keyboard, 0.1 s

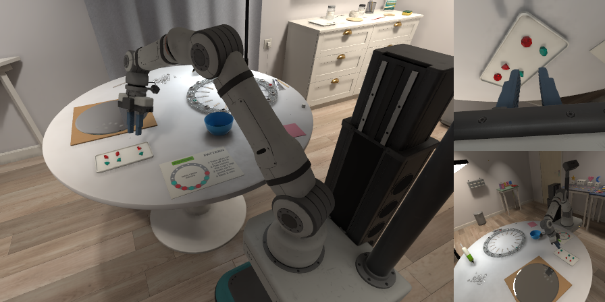R -330 471 723, -17 92 -36, 91 1 -41, 24. Base. Camera 557, -1 62 79, 100 2 0

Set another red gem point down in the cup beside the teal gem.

-
